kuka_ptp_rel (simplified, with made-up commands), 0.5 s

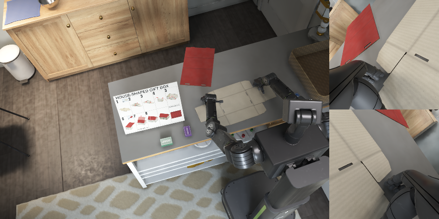R joints 42 13 -26 40 25 -50 -5, 639 -241 759, -14 -10 -99, 97 17 -16, 81, tips 13 -10 103, 18 89 104, 3 90 105, -11 90 102, -23 88 86. L joints 47 8 -45 38 27 -48 13, 641 144 759, -15 10 -98, -97 17 16, 81, tips 13 11 103, 18 -89 104, 3 -91 104, -11 -90 102, -23 -86 87. Torso joints 774. Base. Camera -323 552 2518, 51 -6 -86, -30 -95 -12

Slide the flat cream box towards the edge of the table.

R: PTP_REL {A1 -10.10, A2 4.37, A3 0.23, A4 19.71, A5 -3.24, A6 -7.28, A7 7.62}
R: GRIP(80.4)
L: PTP_REL {A1 -7.05, A2 5.91, A3 -0.53, A4 18.02, A5 -3.18, A6 -7.12, A7 6.37}
L: SET_middle({middle_x 0.7, middle_y 1.4, middle_z 1.1})
